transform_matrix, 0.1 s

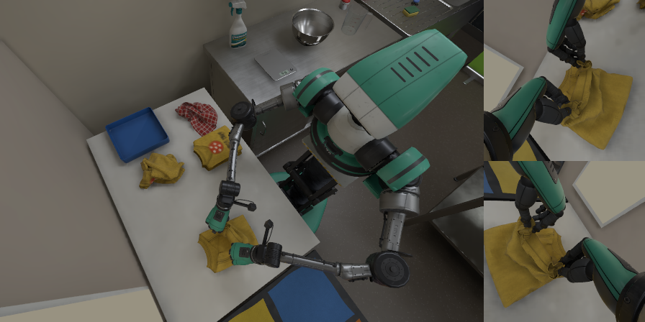R 589 -13 914, -1 0 -100, 86 51 -1, 0, tips 14 40 125, 22 53 127, 4 51 125, -13 47 122, -28 49 110. L 576 108 909, -1 0 -100, -76 65 1, 0, tips 15 -38 124, 21 -53 126, 4 -52 125, -13 -47 122, -28 -49 109. Base. Camera 658 155 1916, -28 -34 -90, -83 55 5
right matrix: -0.511 0.860 -0.013 0.589 0.860 0.511 -0.003 -0.013 0.004 -0.012 -1.000 0.914; gripper: 0.000; thumb: 0.014 0.040 0.125; index: 0.022 0.053 0.127; middle: 0.004 0.051 0.125; ring: -0.013 0.047 0.122; little: -0.028 0.049 0.110
left matrix: -0.649 -0.761 -0.013 0.576 -0.761 0.649 0.002 0.108 0.007 0.012 -1.000 0.909; gripper: 0.000; thumb: 0.015 -0.038 0.124; index: 0.021 -0.053 0.126; middle: 0.004 -0.052 0.125; ring: -0.013 -0.047 0.122; little: -0.028 -0.049 0.109
base: 0.000 0.000 0.000

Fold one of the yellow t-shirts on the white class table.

right matrix: -0.510 0.860 -0.006 0.609 0.860 0.510 -0.002 -0.014 0.002 -0.006 -1.000 0.890; thumb: 0.020 0.074 0.108; index: 0.019 0.031 0.116; middle: 0.004 0.042 0.120
left matrix: -0.648 -0.762 -0.006 0.594 -0.762 0.648 0.002 0.107 0.003 0.006 -1.000 0.887; thumb: 0.019 -0.070 0.108; index: 0.019 -0.032 0.117; middle: 0.005 -0.045 0.121; little: -0.027 -0.049 0.109
